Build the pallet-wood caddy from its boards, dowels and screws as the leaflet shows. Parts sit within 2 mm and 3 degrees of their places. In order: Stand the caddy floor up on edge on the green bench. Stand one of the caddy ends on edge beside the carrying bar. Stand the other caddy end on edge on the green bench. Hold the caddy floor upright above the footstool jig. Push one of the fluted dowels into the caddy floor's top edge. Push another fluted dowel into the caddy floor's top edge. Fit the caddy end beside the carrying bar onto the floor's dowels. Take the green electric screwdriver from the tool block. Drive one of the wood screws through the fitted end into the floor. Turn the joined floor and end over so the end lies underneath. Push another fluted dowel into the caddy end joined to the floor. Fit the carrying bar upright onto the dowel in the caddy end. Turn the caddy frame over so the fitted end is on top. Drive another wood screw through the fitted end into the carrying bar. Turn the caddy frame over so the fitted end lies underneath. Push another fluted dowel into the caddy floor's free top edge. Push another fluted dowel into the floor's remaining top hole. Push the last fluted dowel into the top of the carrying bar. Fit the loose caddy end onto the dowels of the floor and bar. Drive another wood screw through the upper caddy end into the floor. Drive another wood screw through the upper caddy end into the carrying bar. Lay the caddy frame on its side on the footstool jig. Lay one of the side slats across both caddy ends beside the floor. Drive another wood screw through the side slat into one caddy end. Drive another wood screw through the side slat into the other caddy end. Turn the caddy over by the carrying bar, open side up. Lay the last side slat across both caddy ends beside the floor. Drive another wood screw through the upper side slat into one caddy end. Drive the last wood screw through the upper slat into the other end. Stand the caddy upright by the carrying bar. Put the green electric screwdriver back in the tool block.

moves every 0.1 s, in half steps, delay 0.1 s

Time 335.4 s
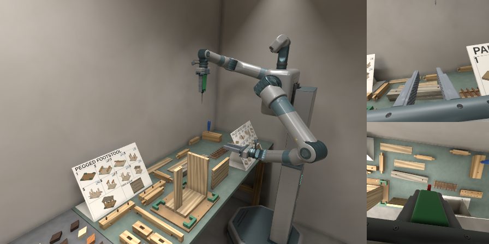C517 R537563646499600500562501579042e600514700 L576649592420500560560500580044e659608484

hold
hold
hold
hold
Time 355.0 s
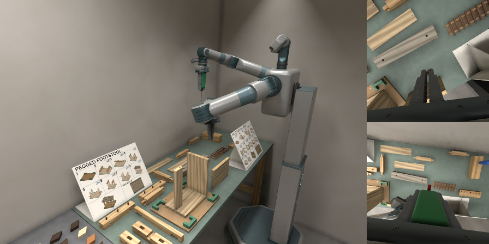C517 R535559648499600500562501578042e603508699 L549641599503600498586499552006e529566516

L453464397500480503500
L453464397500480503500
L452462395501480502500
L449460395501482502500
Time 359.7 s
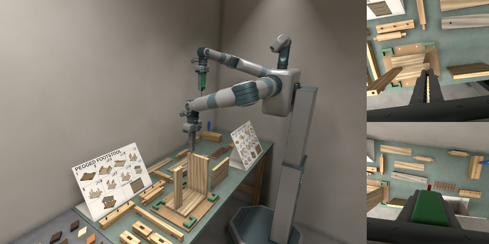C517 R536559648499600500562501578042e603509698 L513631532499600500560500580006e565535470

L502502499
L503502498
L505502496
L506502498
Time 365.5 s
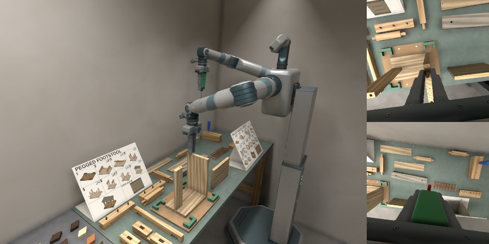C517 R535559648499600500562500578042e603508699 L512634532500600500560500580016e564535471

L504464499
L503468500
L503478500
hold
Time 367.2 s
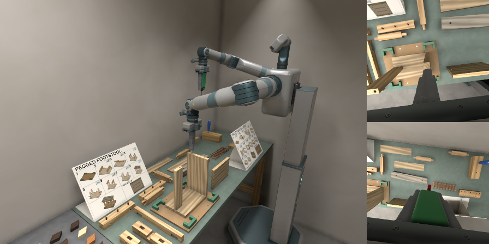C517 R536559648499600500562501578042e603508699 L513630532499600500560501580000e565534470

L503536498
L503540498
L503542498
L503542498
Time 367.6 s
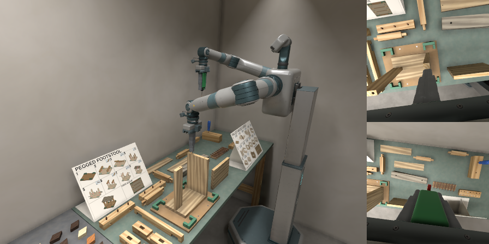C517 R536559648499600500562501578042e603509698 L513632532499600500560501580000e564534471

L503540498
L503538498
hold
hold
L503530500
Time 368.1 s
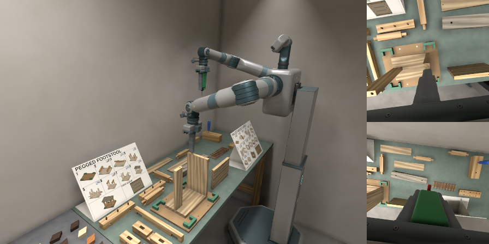C517 R536559648499600500562501578042e602509698 L513632532499600500560501580000e564534471

L503518498e497512500
L503496498
L504472502
L510452510500502500500
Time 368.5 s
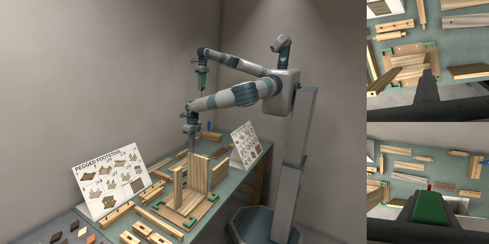C517 R535559648499600500562501578042e603509698 L512632531500600500560500580000e564535471

L524440527
L540460552500506500500
L553488575500508500500
L560514590500510500500
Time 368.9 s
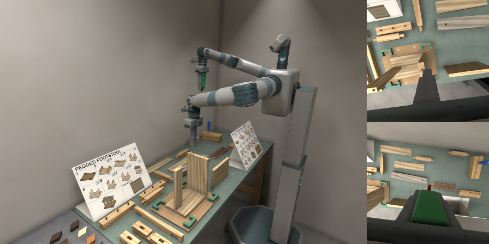C517 R536559648499600500562501578042e603508699 L517625539500600500563501578000e564535471

L560526598500510500500
L561530599500510500500
L564528599502510499500
L567528600502510499500
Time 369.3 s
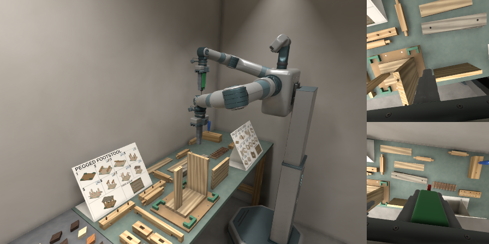C517 R535559648499600500562500578042e603508699 L526629554500600499567501575000e557539476

L567528600502510499500
L567528600500510500500
L567528600500510500500
L564528599500510500500
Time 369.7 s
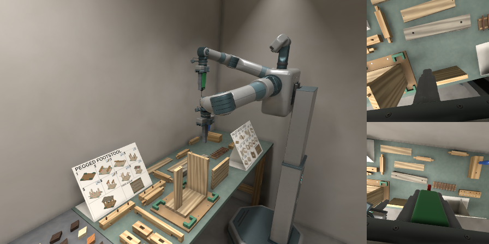C517 R536559648499600500562501578042e603508699 L537634571500600499571501571000e545549487

L564528599502510499500e437562602
L566528601502510499500
L566528601501510502520
L567528600501512502500
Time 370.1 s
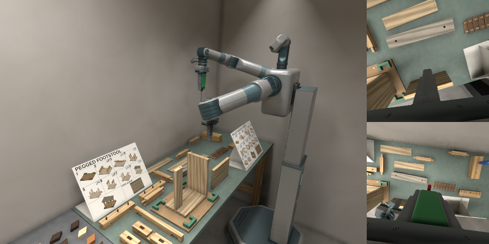C517 R535559648499600500562500578042e603508699 L547640589500600500575500566000e534560504

L567530600500512500500
L566530598500510500500
L564528599500510500500
L564528599502510499500e486556629
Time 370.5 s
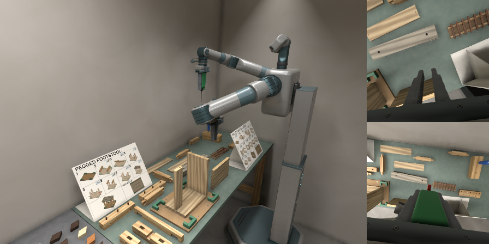C517 R535559648499600500562501578042e603508699 L558645606500600500579501561020e527573526

L564528599502510499500
L566528598500510500500
L567528600501510502500
L567528600501510502500
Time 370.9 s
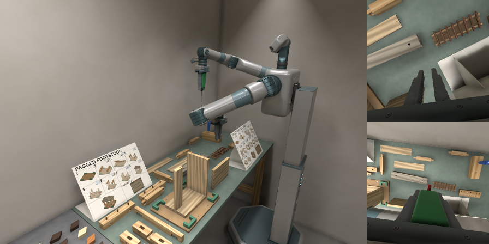C517 R535559648499600500562500578042e603508698 L570651626500600499583500555020e526585555

L564528599503510500500
L564528599502510499500
L564528599500510500500e532530617
L566528598500510500500
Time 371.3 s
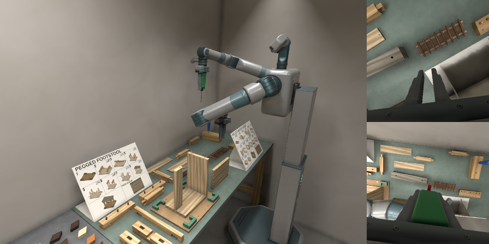C517 R535559648499600500562501578042e603508698 L580656641500600500586500551020e529591571

L567528600501510502500
L567528600503510500500
L564528599503510500500
L564528599502510499500
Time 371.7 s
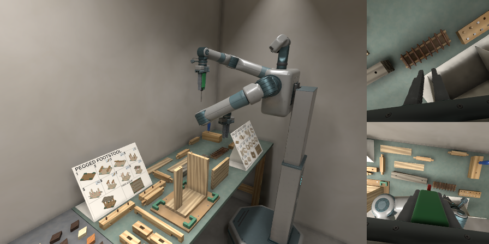C517 R535559648499600500562501578042e603508698 L592662661500600500589500545020e539597595

L564528599500510500500
L564528599500512500500e562506596
L564528599503512500500e564504592
L564528599503510500500e569502589
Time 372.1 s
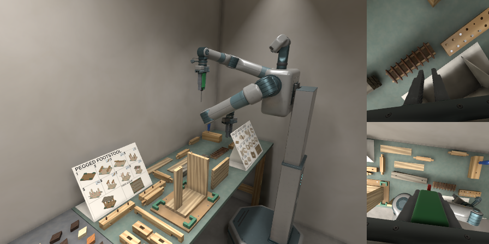C517 R535559648499600500562500578042e603508698 L601666676500600499592500540020e547599608

L564528599503510500500
L561530595503510500500
L557534587503508500500
L545544569501506502500
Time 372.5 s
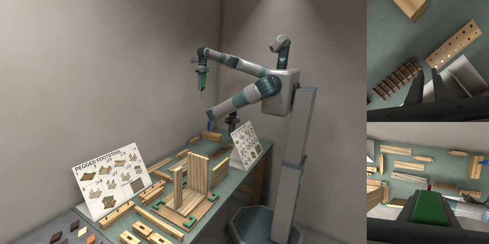C517 R536559648499600500562501578042e603508698 L613673695500600500594500533020e563600627

L533552546501504502500
L517550522
L506540508
L502524499
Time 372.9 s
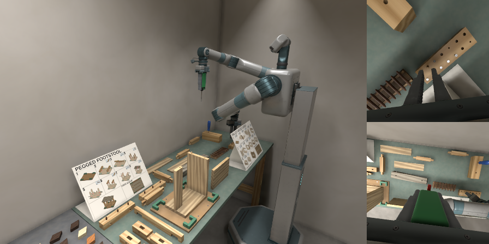C517 R536559648499600500562501578042e603508698 L617680701500600499595501532020e571602631

L500510497502500499500
hold
L502498499
hold
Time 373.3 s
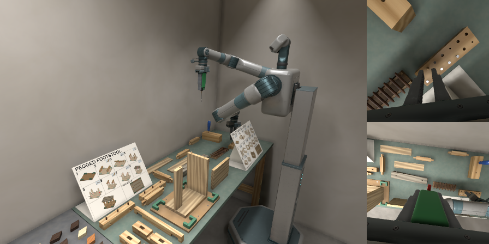C517 R536559648499600500562501578042e603508698 L617683701500600500595500532020e571604631

hold
hold
hold
L500500497
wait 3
L502504496
L502514496
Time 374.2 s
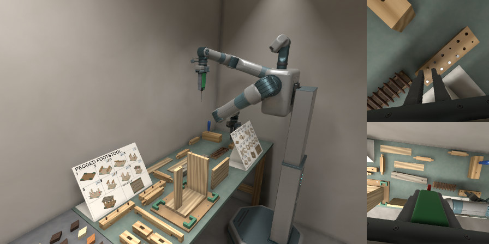C517 R536559648499600500562501578042e603508698 L617683701500600500595500532020e571604630

L502528496
L502536499
L502540499500502500500e513510500
L502536499e511508501
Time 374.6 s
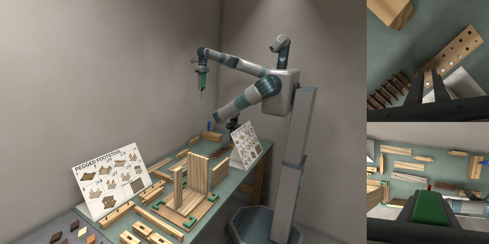C517 R536559648499600500562501578042e603508698 L617688701500600500595500532020e573606630

L502528499
L502518499
L502508499
hold
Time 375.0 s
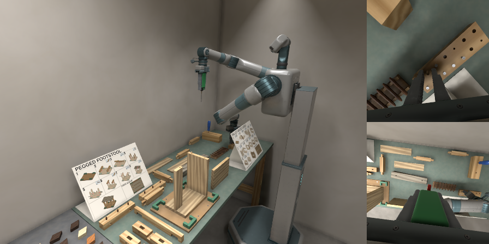C517 R536559648499600500562501578042e603508698 L617693701500600500595500531020e574607630

hold
L502498499500500500480
hold
hold
hold
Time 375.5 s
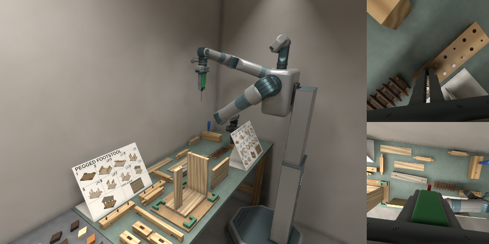C517 R536559648499600500562501578042e603508698 L617693701500600500595500531006e574607630

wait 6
R506486505 L502494499
R508474514 L502486499501498502500
R512454526 L502474499
R516444533 L500462497
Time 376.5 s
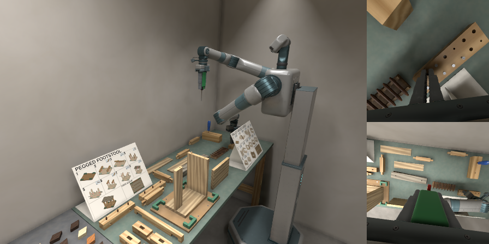C517 R536557650499600500562501578042e603508699 L617692701500600500595500531006e574607630

R514444532 L496448495
R512456526e516470508 L490440490500498500500
R507472512e511476501 L469444476498496501500
Re506486498 L445456462497494500500
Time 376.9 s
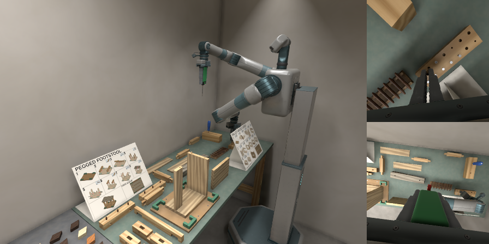C517 R538549655499600500562501578042e606503701 L616684700500600501595500532006e571604629

L420472446497494500500
L406482434497492500500e420486436
L401486427496492501500e419484428
L401484425496492501500e421482424
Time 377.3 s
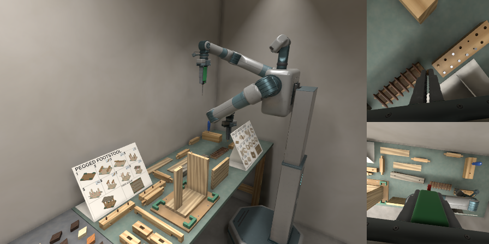C517 R538548655499600500562501578042e607501701 L602679691500600499593501536006e559602621

L406482421496492501500e426482421
L408480420497490500500
L409476419497490500500
R504496499 L412474416497490500500
